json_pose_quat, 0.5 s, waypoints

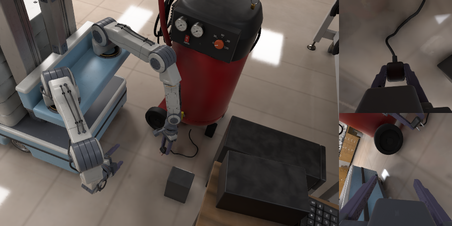R 496 -154 149, 3 90 -43, 36 -41 -84, 80. L 679 7 78, -3 -15 -99, 79 -61 7, 35. Camera 850 -788 1317, -14 64 -76, 94 34 11
{"right": {"position": [0.496, -0.154, 0.149], "rotation": [0.525, -0.831, -0.149, -0.109], "gripper": 0.080}, "left": {"position": [0.679, 0.007, 0.078], "rotation": [0.062, 0.896, 0.437, -0.047], "gripper": 0.035}}

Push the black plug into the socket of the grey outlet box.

{"left": {"position": [0.763, -0.043, 0.095], "rotation": [0.218, 0.752, 0.581, -0.223], "gripper": 0.025}}
